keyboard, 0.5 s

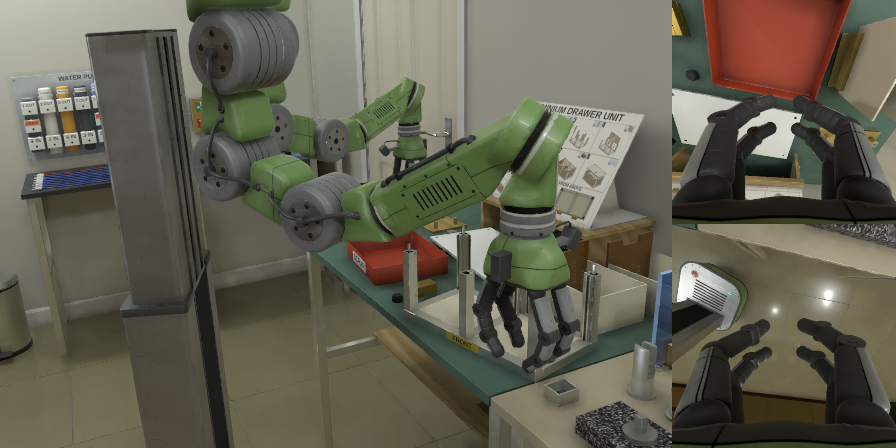R 202 385 671, 0 100 0, 58 0 -82, 29, tips 18 -23 147, 18 23 147, -18 23 147, -18 -23 146. L 175 436 1614, 2 100 0, -44 0 90, 17, tips 18 17 147, 18 -17 147, -18 -17 146, -18 17 146. Base. Camera 621, -2 30 95, 100 6 0

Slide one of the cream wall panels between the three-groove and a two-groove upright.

L> a96 f12 w84 k1 e3 j1
